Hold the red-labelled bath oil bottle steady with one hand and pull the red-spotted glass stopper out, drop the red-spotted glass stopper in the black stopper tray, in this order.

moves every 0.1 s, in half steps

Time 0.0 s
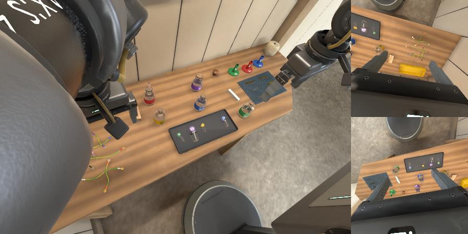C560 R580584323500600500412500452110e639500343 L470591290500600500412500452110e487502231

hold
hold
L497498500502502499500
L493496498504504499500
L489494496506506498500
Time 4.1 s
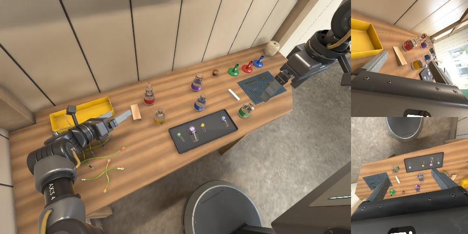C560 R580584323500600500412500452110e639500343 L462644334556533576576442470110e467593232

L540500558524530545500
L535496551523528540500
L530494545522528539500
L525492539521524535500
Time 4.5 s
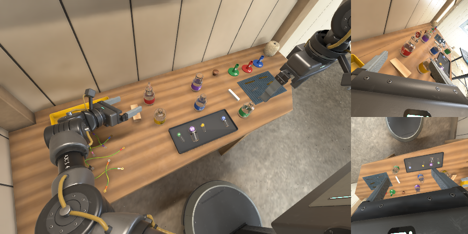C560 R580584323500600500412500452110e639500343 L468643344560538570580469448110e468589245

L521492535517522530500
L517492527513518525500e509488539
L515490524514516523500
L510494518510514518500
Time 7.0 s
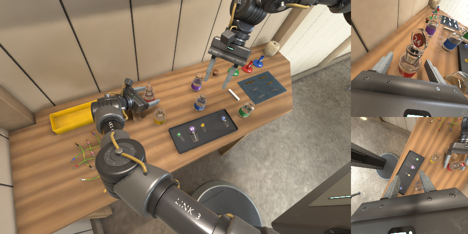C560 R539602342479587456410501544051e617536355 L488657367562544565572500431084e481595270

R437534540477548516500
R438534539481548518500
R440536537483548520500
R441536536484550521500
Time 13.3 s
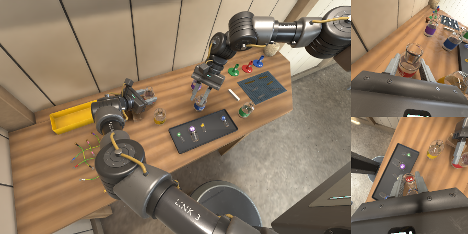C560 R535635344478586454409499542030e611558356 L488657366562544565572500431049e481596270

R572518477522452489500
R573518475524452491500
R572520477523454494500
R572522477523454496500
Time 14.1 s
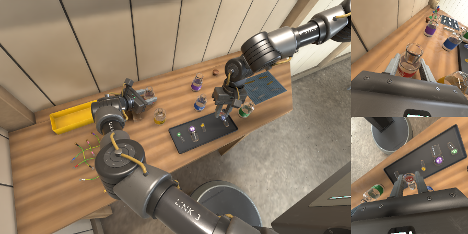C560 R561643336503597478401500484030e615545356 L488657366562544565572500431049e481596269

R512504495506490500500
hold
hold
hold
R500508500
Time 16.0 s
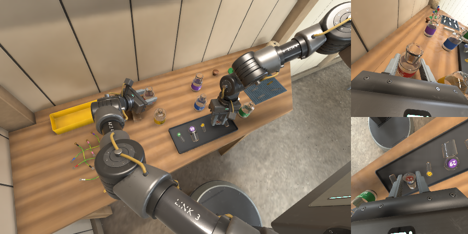C560 R562658336504598480402500481041e612555356 L488657366562544565572500431057e481596269

hold
hold
hold
hold
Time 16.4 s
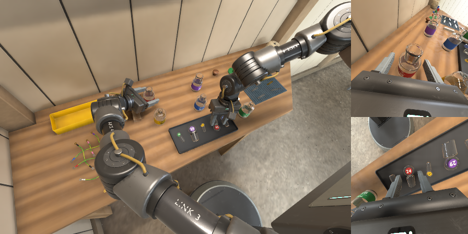C560 R562658336504598480402500481044e612555356 L488657366562544565572500431076e481595270

hold
hold
hold
hold
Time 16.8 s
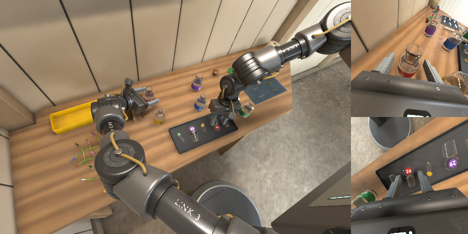C560 R562658336504598480402500481044e612555356 L488657366562544565572500431076e481595270

R501488502 L495496494
R500476500 L488492486
R500454500 L478482477
R500436500 L469474466
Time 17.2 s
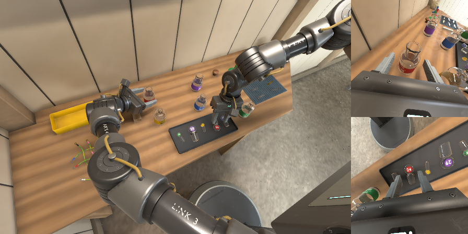C560 R562651336504598480402500481044e613551356 L484654363562544565572500431076e479594267

R500422500 L461464460
R500416497 L460458458
R500420500 L464452463
R500426500 L469452466
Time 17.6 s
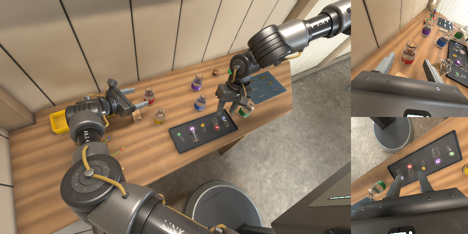C560 R562635336504598480402500481044e616539356 L476645355562544565572500431076e473588258

R500448500 L478462477
R500466500 L487476485
R500486500 L495488494
hold
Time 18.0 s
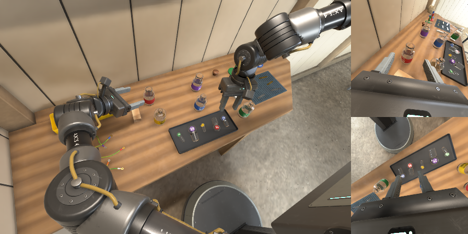C560 R562628336504598480402500481044e618534355 L474641352562544565572500431076e470584254

hold
hold
hold
hold
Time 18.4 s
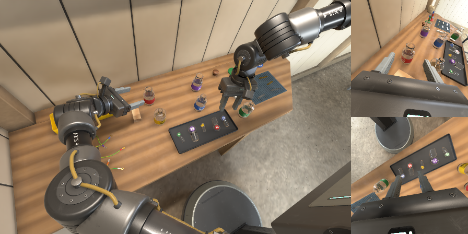C560 R562628336504598480402500481044e617534355 L474641352562544565572500431076e470584254

hold
hold
hold
hold
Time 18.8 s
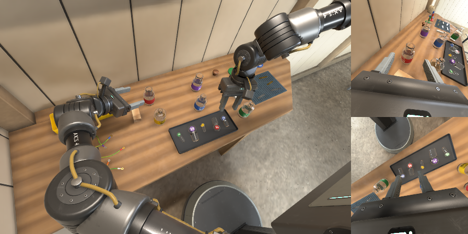C560 R562628336504598480402500481044e617534355 L474641352562544565572500431076e470584254

done
